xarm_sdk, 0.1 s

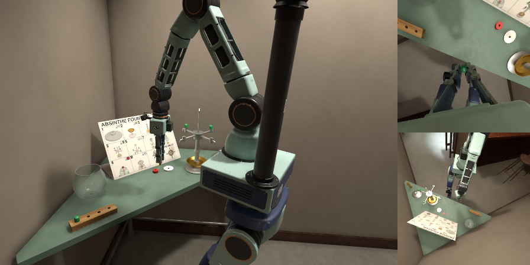R 400 8 190, 1 0 -100, 40 -92 0, 16. Base. Camera -226 707 658, 50 -80 -35, -84 -54 5
arm.set_servo_cartesian([399.8, 7.9, 190.4, 179.9, -0.6, 23.6])
arm.set_gripper_position(101)
base.move(0.0, 0.0, 0.0)

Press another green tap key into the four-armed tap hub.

arm.set_servo_cartesian([384.4, -41.6, 205.9, 179.9, -0.1, 15.8])
arm.set_gripper_position(0)
